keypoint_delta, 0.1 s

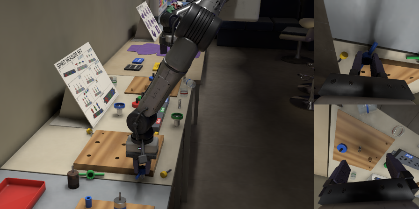R 69 514 2052, 0 100 0, 45 0 -89, 94. L -33 654 1131, 2 100 6, -99 1 13, 25. Base. Camera 701, 1 36 93, 100 -2 0

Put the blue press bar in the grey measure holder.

R500500499 L501460514524500496476500502 B500500500
